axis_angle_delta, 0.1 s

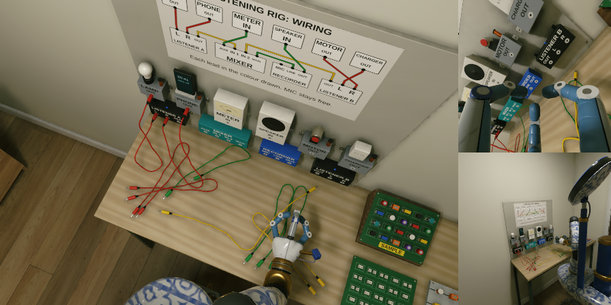R 521 -189 167, 99 8 -10, -9 -4 -99, 26, tips 0 -21 132, 18 11 132, -18 11 132. Base. Camera 199 -93 1282, 35 13 -93, 38 -92 1

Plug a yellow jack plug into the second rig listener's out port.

position: -1.7 4.7 -1.4; rotation: -0.38 0.36 0.85 10.8; gripper: 2.6; thumb: 0.0 0.0 0.0; index: 0.0 0.0 0.0; middle: 0.0 0.0 0.0
base: 0.0 0.0 0.0
